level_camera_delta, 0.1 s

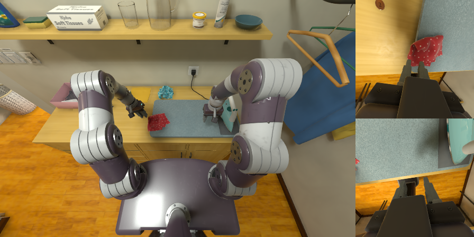R 188 603 379, 1 100 0, 100 -1 3, 46. L -228 661 447, 29 96 1, 96 -29 0, 21. Base. Head 0 57. Camera 1674, 0 84 54, 100 0 0

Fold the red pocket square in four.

R500500500 L508493500499500511500 B500500500
